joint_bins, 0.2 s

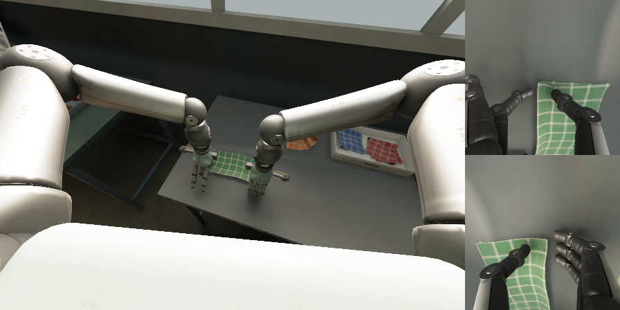R joints 97 21 -116 119 -66 -6 19, 395 -75 843, 1 0 -100, -98 22 -1, 40, tips 0 -29 145, 23 26 146, 0 29 147, -23 27 146. L joints 99 31 -120 115 -64 -3 -21, 446 143 843, 0 0 -100, 98 -22 0, 28, tips 0 23 145, 23 -99 132, 0 -22 147, -23 -100 132. Torso joints 728. Base. Head 5 56. Camera 126 7 1443, 55 5 -83, 9 -100 0

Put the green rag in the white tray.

128 128 128 129 128 127 129 89 128 128 128 128 128 128 128 128 128 128 128 128 128 129 128 130 128 127 129 62 128 128 128 128 128 128 128 128 128 128 128 128 128 128 128 128 128 128
